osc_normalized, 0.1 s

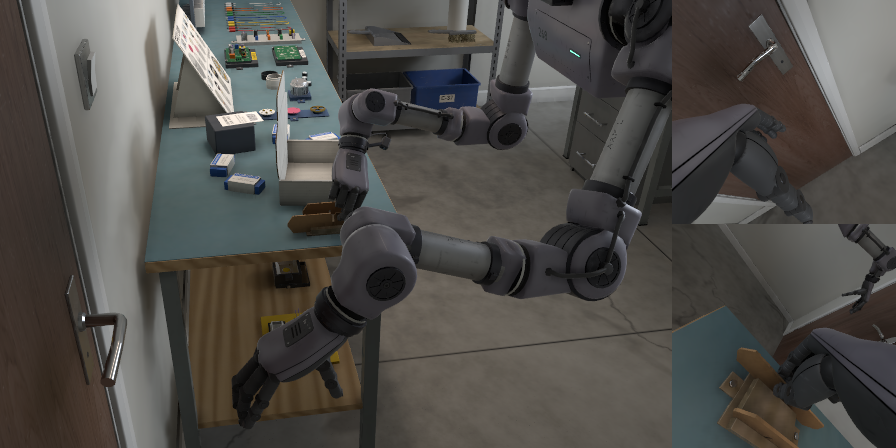R 408 -204 41, 31 0 -95, 0 100 0, 0, tips 15 39 124, 21 52 125, 5 52 125, -11 40 62, -27 38 57. L 593 425 146, 0 0 -100, -100 0 0, 96, tips 15 12 123, 26 -105 124, 5 -106 125, -16 -106 122, -40 -102 103. Base. Camera 643 1061 771, -14 -85 -51, -99 17 0

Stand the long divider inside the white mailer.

[-0.002, -0.006, 0.050, -0.001, -0.006, -0.020, 1.00, 0.000, 0.000, 0.000, 0.000, 0.000, 0.000, 0.000, 0.000, 0.000, 0.000, 0.000, -0.008, 0.000, 0.000, 0.000, 0.000, 0.000, 0.000, 0.000, 0.000, 0.000, -1.00, 0.000, 0.000, 0.000, 0.000, 0.000, 0.000, 0.000, 0.000, 0.000, 0.000, 0.000, 0.000, 0.000, 0.000, 0.000, 0.000, 0.000, 0.000]
